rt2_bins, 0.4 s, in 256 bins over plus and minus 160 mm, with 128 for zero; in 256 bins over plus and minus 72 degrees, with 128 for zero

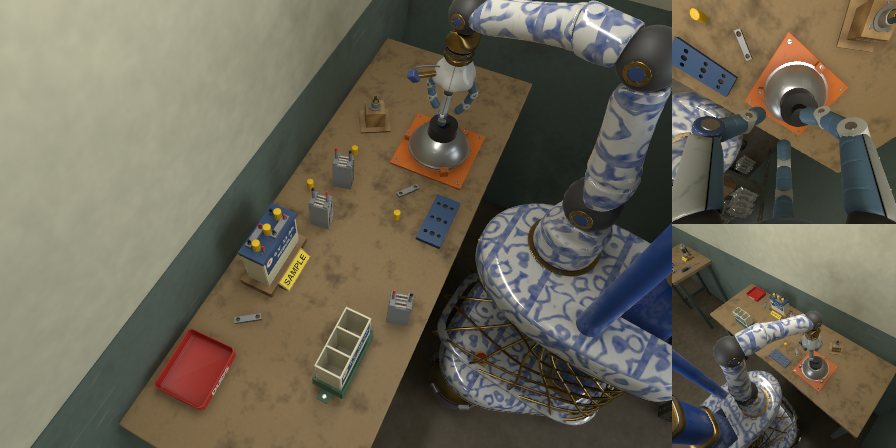R 427 -48 177, 0 1 -100, 27 -96 0, 44, tips 0 -32 146, 25 15 146, -25 15 146. Base. Camera 121 774 1043, 32 -42 -85, -81 -59 -2

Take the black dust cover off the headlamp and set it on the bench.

0 134 108 120 129 128 70 201 128 130 130 135 132 131 121 132 131 128 128 128
